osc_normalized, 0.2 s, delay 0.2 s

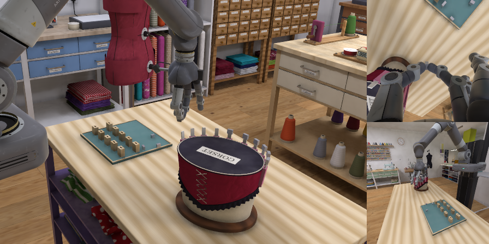R 644 -8 980, -2 -2 -100, 90 43 -3, 2, tips 0 -16 175, 30 97 175, 0 9 177, -30 95 176. Base. Camera -201 -898 1520, 63 65 -42, 73 -68 4

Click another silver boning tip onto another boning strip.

[-0.012, -0.269, 0.093, -0.009, 0.021, 0.094, 1.00, 0.000, 0.000, 0.000, 0.000, 0.000, 0.000, 0.000, 0.000, 0.000, 0.000, 0.000, 0.000, 0.000, 0.000, 0.000]
